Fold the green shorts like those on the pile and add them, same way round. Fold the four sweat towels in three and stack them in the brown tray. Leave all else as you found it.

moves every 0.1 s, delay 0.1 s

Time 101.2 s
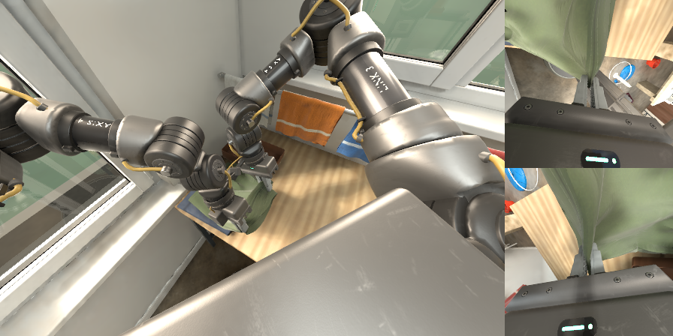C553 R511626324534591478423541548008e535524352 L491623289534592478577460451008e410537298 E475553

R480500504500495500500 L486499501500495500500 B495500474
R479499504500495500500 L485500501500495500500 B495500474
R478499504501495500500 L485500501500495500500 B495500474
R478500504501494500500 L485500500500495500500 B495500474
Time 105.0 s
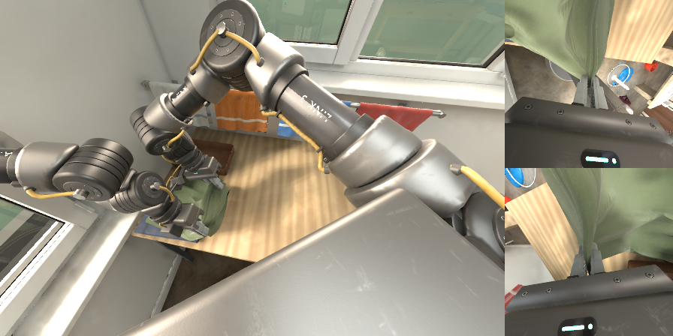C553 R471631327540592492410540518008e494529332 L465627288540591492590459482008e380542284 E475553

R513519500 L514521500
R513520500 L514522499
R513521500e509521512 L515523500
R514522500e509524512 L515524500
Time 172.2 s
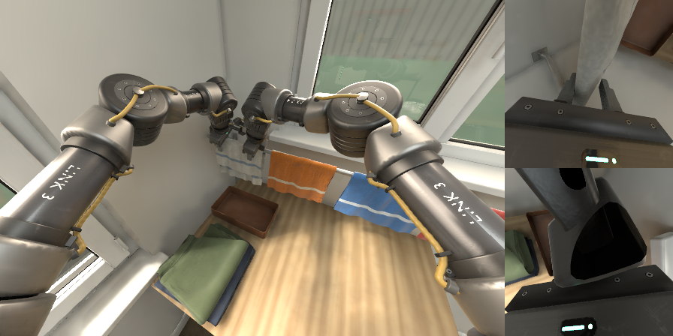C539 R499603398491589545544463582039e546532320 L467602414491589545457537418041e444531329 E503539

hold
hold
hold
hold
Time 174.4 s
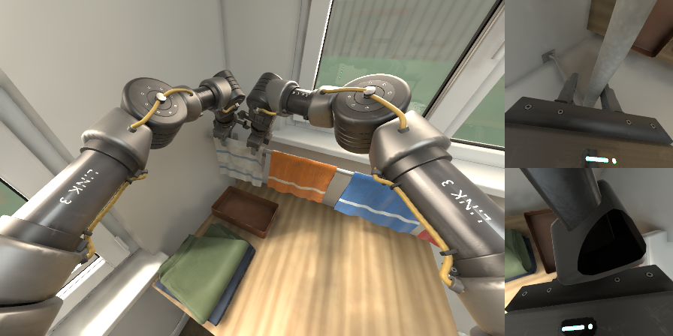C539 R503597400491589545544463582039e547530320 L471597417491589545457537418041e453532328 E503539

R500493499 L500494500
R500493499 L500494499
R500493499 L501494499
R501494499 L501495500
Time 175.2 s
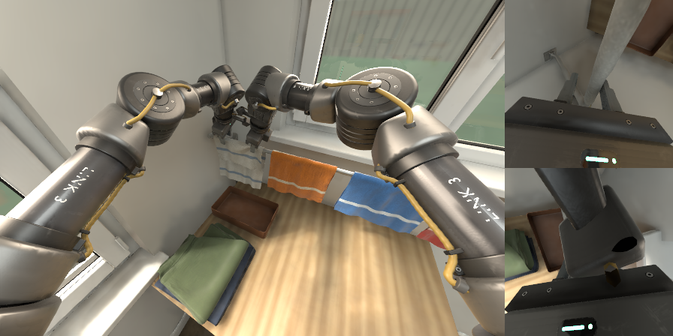C539 R502594399491589545544463582039e547528320 L470594416491589545457537418041e452530328 E503539

hold
hold
hold
hold
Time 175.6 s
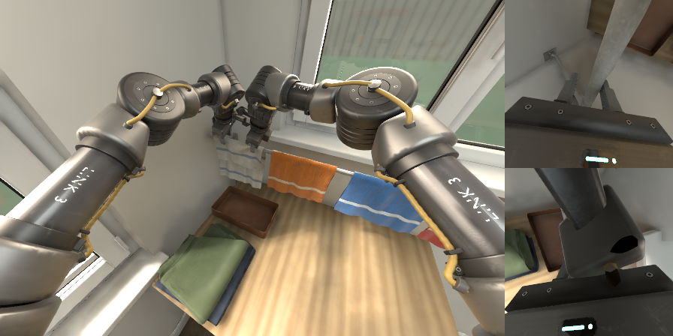C539 R502594399491589545544463582039e547528320 L470594416491589545457537418041e452530328 E503539

hold
hold
hold
hold
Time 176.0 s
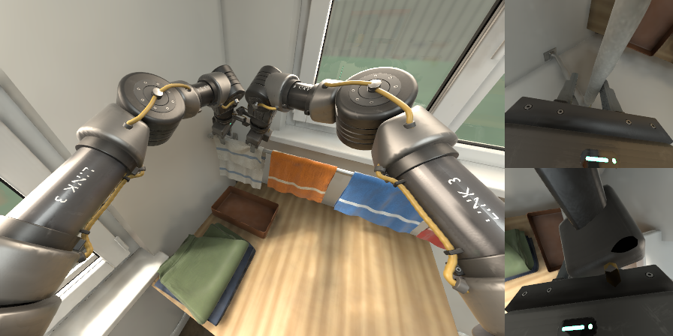C539 R502594399491589545544463582039e547528320 L470594416491589545457537418041e452530328 E503539

L501499501
R500500499 L500500499
R499501496500500500497 L499501496501500500497
R498502495500500500497 L497502495500500500497
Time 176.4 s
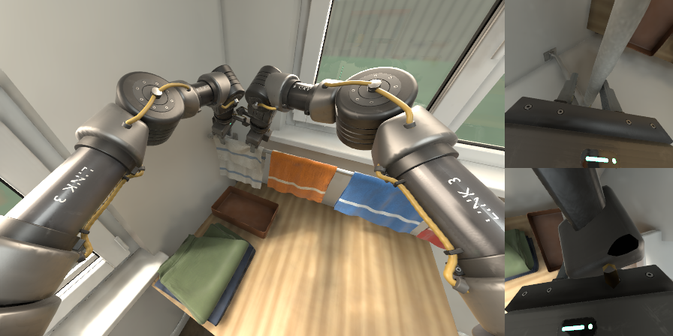C539 R502594399491589545544463582039e547528320 L470594416491589545457537418041e452530327 E503539

R498502495500500500497 L497502494500500500497
R498501497500500500497
L500500498500500499497
R500500500500500500497
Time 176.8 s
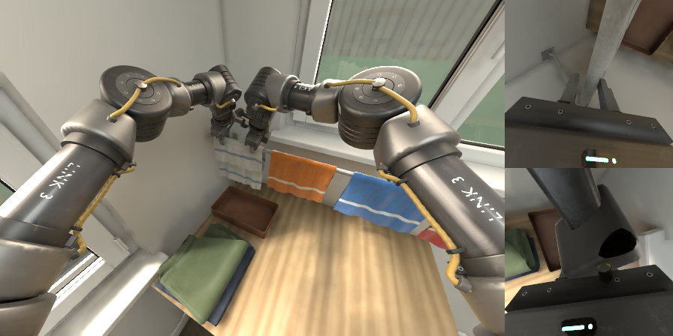C539 R501594397491589545544463582033e548527320 L469594414491589545457537418035e447528327 E503539

L500500500500500500497
R501500499500500500497 L500500500
L500500500500500500497
R500498499500500500497 L500498499
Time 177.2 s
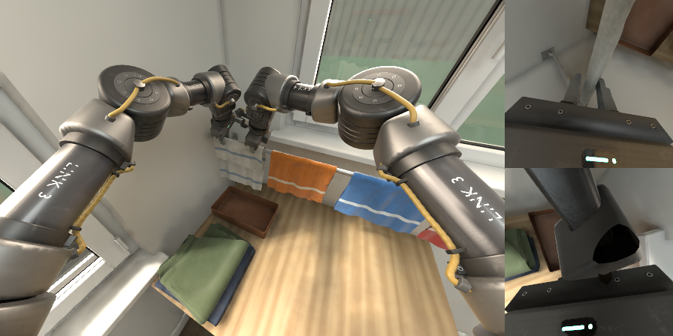C539 R501595397491589545544463582027e548527319 L469595414491589545457538418029e447528327 E503539

R499497499 L499497499500500500497
R499496499500500500497 L499496499
R499496499 L499496499500500500497
R500496499500500500497 L500496498
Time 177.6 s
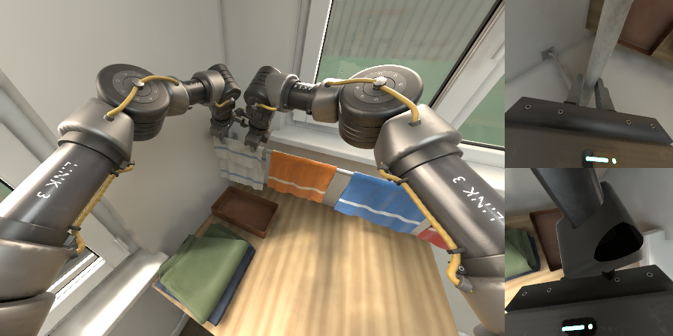C539 R501594397491589545544463582021e548527319 L469594413491589545457538418023e447527327 E503539

R500497499 L500495499500500500497
R501496500500500500497
R501496500 L501496500500500500497
R500496500501500500497 L501496500
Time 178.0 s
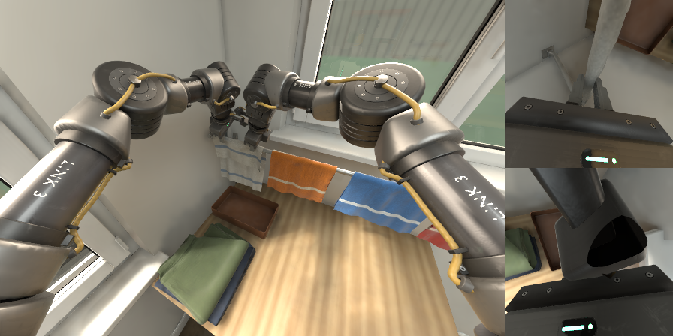C539 R501593396491589545543463582018e548526319 L469593413491589545457537418019e446526327 E503539

R500496500501501500497 L501495500501500500497
R501496500501501500497 L501495500501500500497
R501495500500500500497 L500495500501500500497
R501496500500500500497 L500495500501500500497
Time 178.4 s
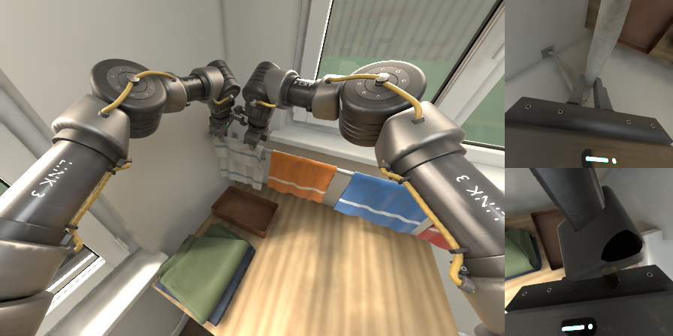C539 R500592396491589545544463582018e548525319 L469592412491589545457537418019e446526327 E503539

R501496500501500500497 L501496500501500500497
R501499501501500500497 L501498501500500500497
R501499501500500500497 L500499501500500500497
R501499500500500500497 L500499500500500500497
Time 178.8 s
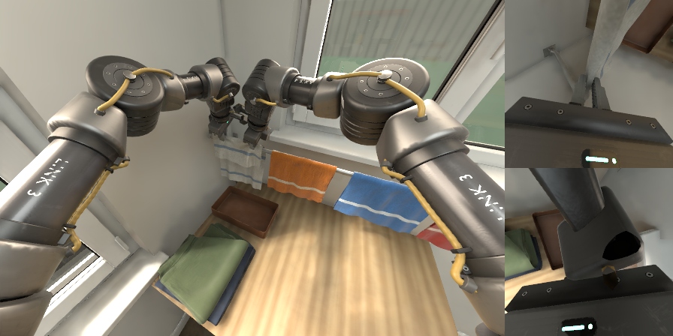C539 R500590396490589545544463582013e548525319 L468590412491589545457537418013e445525327 E503539

R501497500500500500497 L500497500
R499496499500500500497 L500495499500500500497
R499494498 L500493498
R498495497500500499497 L499495497
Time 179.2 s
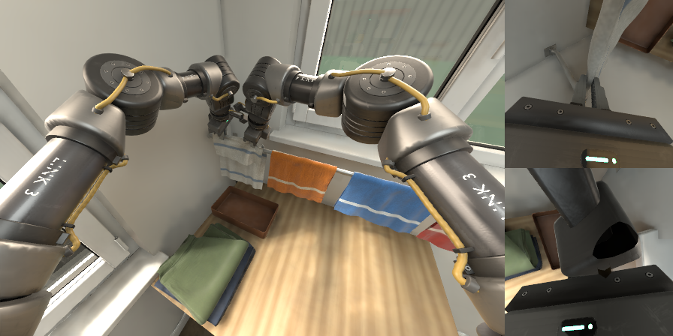C539 R500589395490589545544463582005e548524318 L468589412491589545457537418012e445524326 E503539

hold
R499499499500500500500
hold
hold
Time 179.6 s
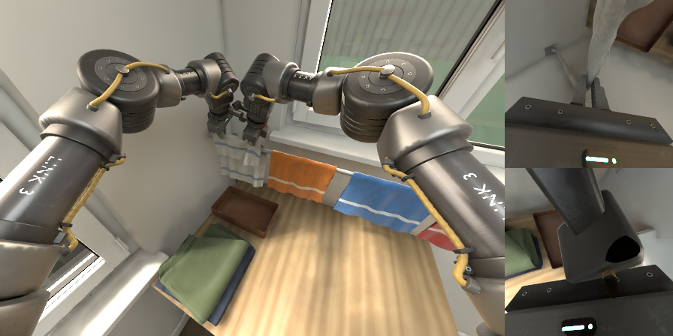C539 R500587395491589545544463582002e548523318 L468588411491589545457537418012e444523326 E503539

R501500500500500500506
R500500499
R500500499
R500500499
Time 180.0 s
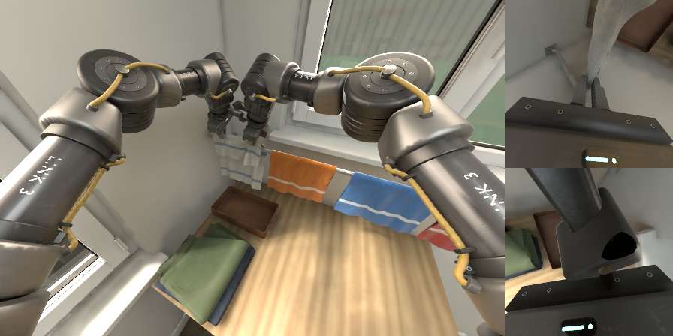C539 R500588395491589545544463582002e547523318 L468588411491589545457537418012e444523326 E503539

hold
hold
hold
hold
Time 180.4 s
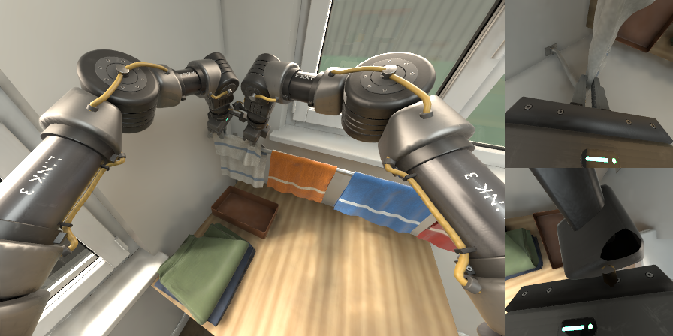C539 R500588394491589545544463582002e548523318 L468588411491589545457537418012e444523326 E503539

hold
hold
hold
hold
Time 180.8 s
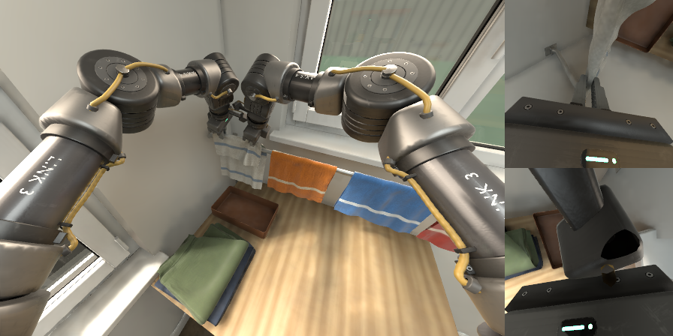C539 R500588394491589545544463582002e548523318 L468588411491589545457537418012e444523326 E503539

hold
hold
hold
hold
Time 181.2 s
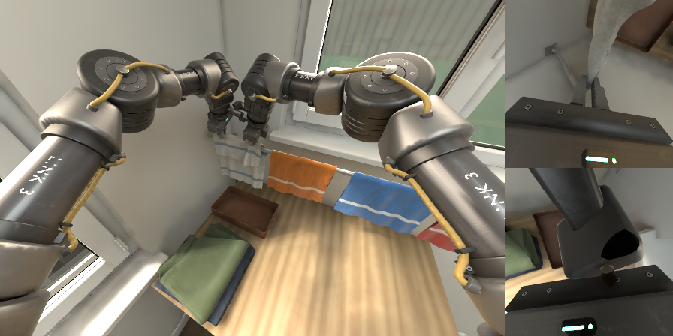C539 R500588394491589545544463582002e548523318 L468588411491589545457537418012e444523326 E503539

hold
hold
hold
hold
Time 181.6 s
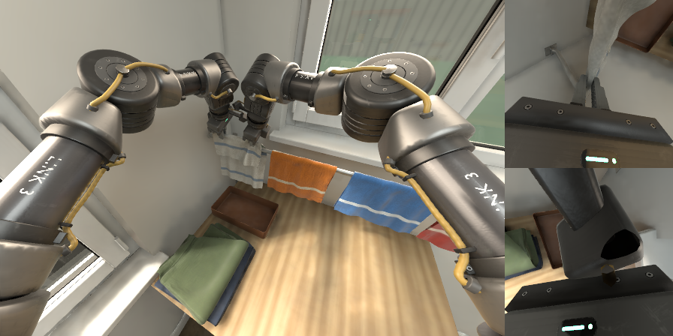C539 R500588394491589545544463582002e548523318 L468588411491589545457537418012e444523326 E503539

hold
hold
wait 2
R499492496500500500490 L498492497500500500494
R497484493 L496484494500500500494
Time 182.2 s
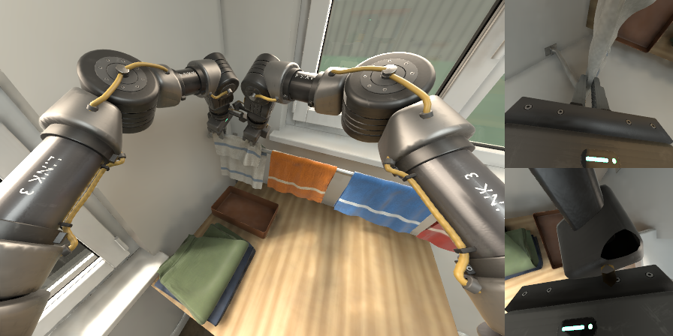C539 R500588394491589545544463582002e548523318 L468588411491589545457537418012e444523326 E503539

R495478490 L495478491500500500495
R495478489 L494478488
R494479488 L494479488
R494480488 L494479489
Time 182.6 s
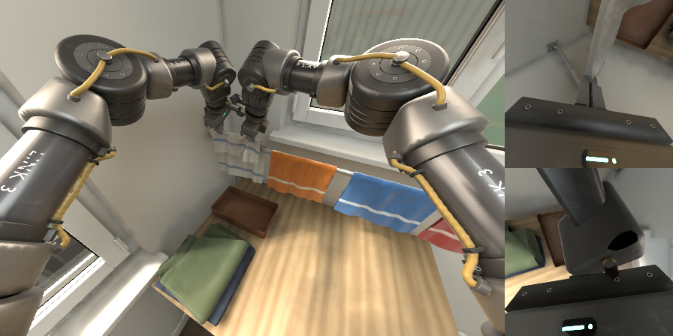C539 R498580391491589545544463582002e547517316 L466580408491589545457537418003e440516324 E503539

R493480487 L494480488
R493480487 L494480487
R492478485 L493479484
R492478483e497482489 L492478483
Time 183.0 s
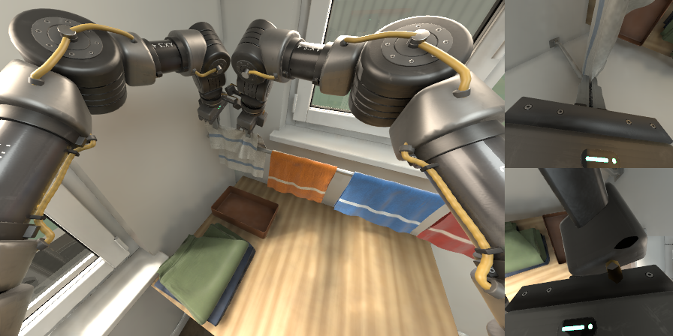C539 R496573387491589545544463582002e547513313 L464573403491589545457537418003e436511321 E503539

R492478481e497479487 L491478482
R491479481e497478485 L491478481
R491480480e497481486 L491479480e484478484
R491480479e497483487 L491480479e485475481
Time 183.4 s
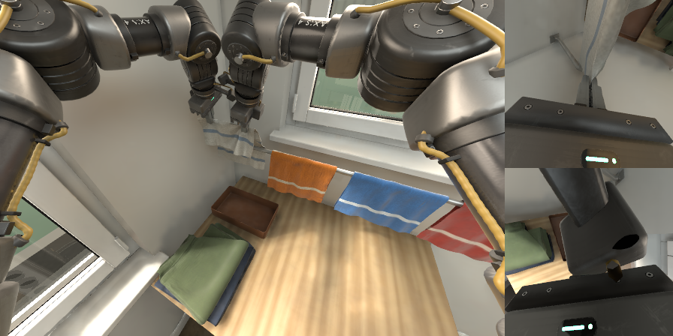C539 R493564380491589546544462582002e546506309 L461565397491589545457537418003e430505317 E503539

R491482477e498483486 L490483477e483478481
R490484475e498481485 L491484475e483480481
R489486472e500482485 L489485472e481479478
R488486468e502483486 L488486469e479480477
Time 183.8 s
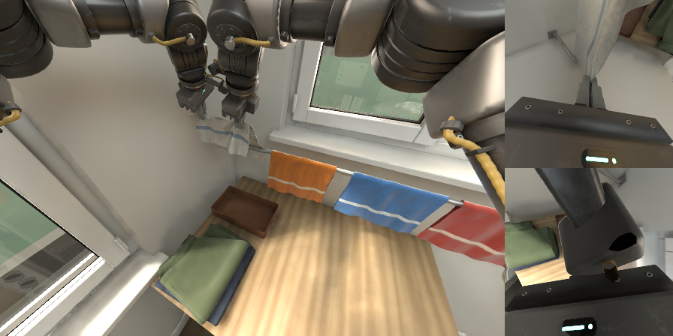C539 R489557371491589546544462582002e545499303 L457558388491589545457538418003e423496310 E503539

R489487466500499501500e503481483 L488487465500500501500
R491488466e504480482 L491488465e481483477
R495491472 L494491471e488483478
R499495478500500501500 L498495479e494487484
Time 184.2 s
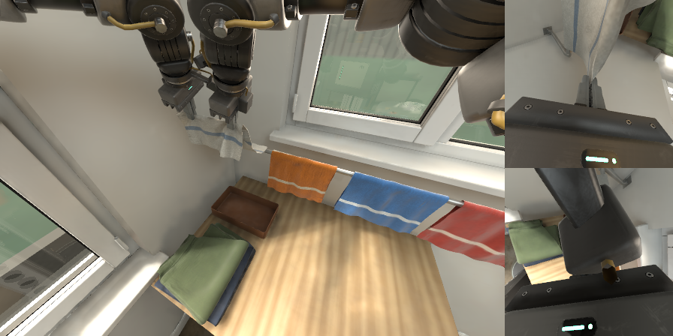C539 R485552359490588546543462582002e546491297 L453552376490588546456538418003e415489301 E503539

R503504488 L503505488499500501500
R506514494499500501500 L507515494
R507526498498500501500 L509526497498500501500
R508533497498500501500 L508533498
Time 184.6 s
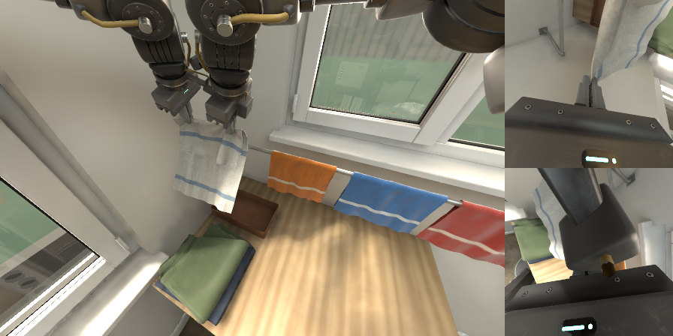C539 R485553353489588546544463582002e549490296 L453554369489588545456537418003e414486298 E503539

R507537496498500501500 L507536497498500501500
R507536496 L507535497
R507533498498500500500 L507533497498500501500
R508530501498500500500e507513511 L507530500
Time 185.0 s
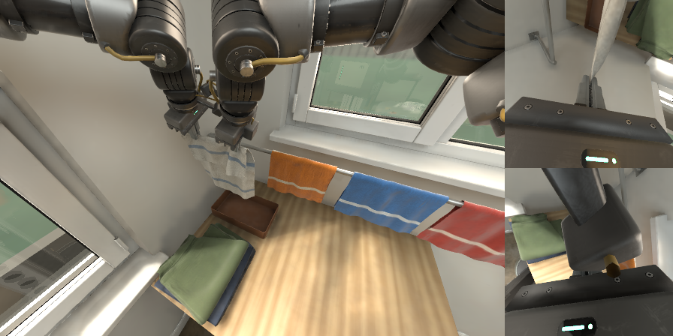C539 R488568351488589544544465583002e554497304 L456568368488589543456534417003e416493305 E503539

R508527504498500500500 L508527504498500500500
R510526507498500501500 L510526507498500500500
R510524510498500501500 L511525510
R512524512 L511524512498500500500
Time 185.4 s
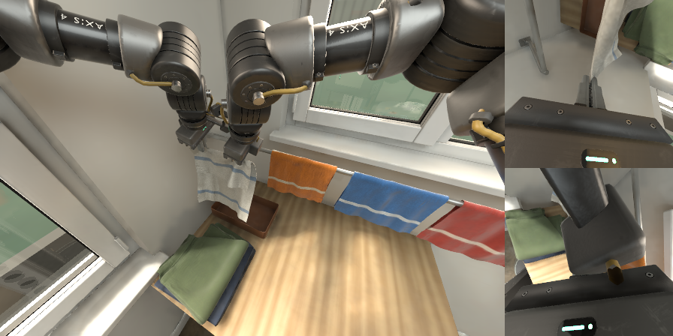C539 R491578352488590542544467584002e556501307 L459578369488590541456532416003e418497310 E503539

R511523512498500500500 L511523513
R510523511 L510522512498501500500
R509522511498501500500 L508522511
R508521511 L507521510499500501500
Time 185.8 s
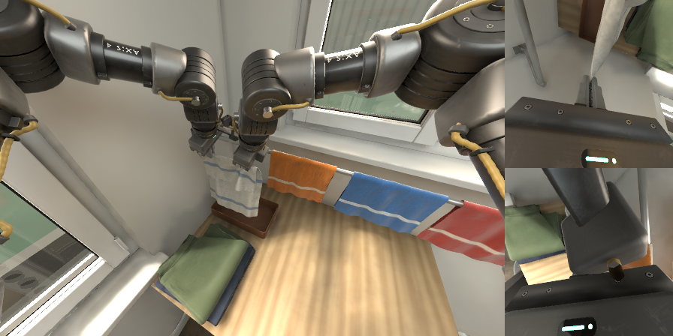C539 R495587357487591539544470584002e560507311 L463587374488591539456530416003e423503315 E503539

R507520510499500501500 L508520510499500501500
R507519509e505512507 L508519510
R507519509499500501500e504511506 L507519509
R506517509 L505517508500500500500
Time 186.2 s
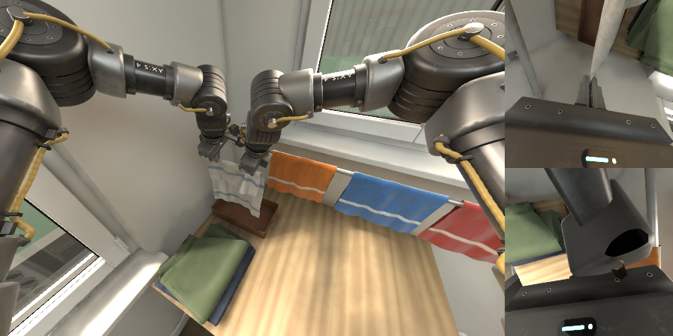C539 R498595361487592538545471585002e562513315 L466595378487592537455528415003e428509320 E503539

R503512506 L503512505
hold
hold
hold
